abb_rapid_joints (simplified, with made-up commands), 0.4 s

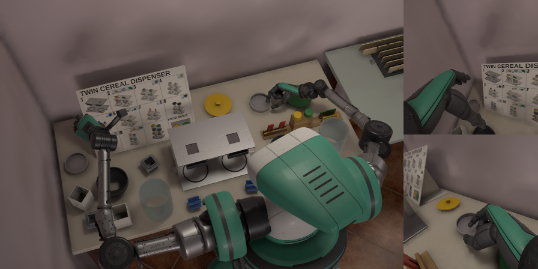R joints 64 44 -72 58 137 -43 -33, 619 -189 805, -14 67 -73, 93 34 13, 10, tips 15 30 125, 15 65 126, 6 44 74, -10 40 66, -22 39 60. L joints 55 102 -35 108 73 -56 61, 511 499 1100, 34 -14 -93, -77 -61 -19, 96, tips 15 12 123, 21 -106 124, 4 -106 125, -13 -107 122, -28 -104 102. Torso joints 234. Base. Camera -386 362 2464, 49 -12 -86, -27 -96 -2
T_ROB_R: MoveAbsJ [64.4,44.4,-72.4,58.5,137.5,-43.0,-33.2], v10, fine, tool0;
T_ROB_R: g_MoveTo 9.6;
T_ROB_R: Set_thumb [15.0,29.8,124.5];
T_ROB_R: Set_index [15.2,65.1,125.9];
T_ROB_R: Set_middle [6.3,43.8,74.3];
T_ROB_R: Set_ring [-10.0,40.1,66.1];
T_ROB_R: Set_little [-21.7,38.9,60.1];
T_ROB_L: MoveAbsJ [55.0,101.8,-35.1,108.3,73.3,-55.9,60.8], v10, fine, tool0;
T_ROB_L: g_MoveTo 96.0;
T_ROB_L: Set_thumb [15.0,12.0,123.1];
T_ROB_L: Set_index [21.1,-105.7,124.2];
T_ROB_L: Set_middle [4.0,-106.2,125.3];
T_ROB_L: Set_ring [-12.5,-106.9,121.5];
T_ROB_L: Set_little [-28.2,-104.4,102.2];
Set_torso [233.5];
Set_base [0.0,0.0,0.0];

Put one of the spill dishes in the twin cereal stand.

T_ROB_R: MoveAbsJ [63.4,42.8,-71.6,56.0,137.5,-43.6,-34.8], v30, fine, tool0;
T_ROB_R: g_MoveTo 10.0;
T_ROB_R: Set_thumb [14.9,29.9,124.5];
T_ROB_R: Set_index [15.5,64.9,125.8];
T_ROB_R: Set_middle [6.2,43.5,73.8];
T_ROB_R: Set_little [-21.5,38.8,60.1];
T_ROB_L: MoveAbsJ [55.0,101.7,-35.1,108.3,73.3,-55.9,60.8], v10, fine, tool0;
